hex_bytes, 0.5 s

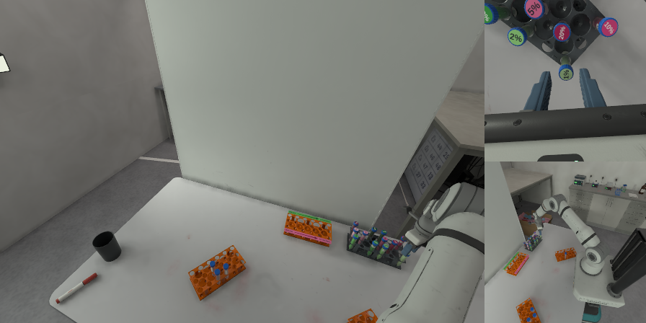R 658 756 469, 1 100 0, 94 -1 34, 36. Base. Camera 872, 0 57 82, 100 0 0

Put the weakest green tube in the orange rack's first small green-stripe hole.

8018028C0800800800AC6800800800
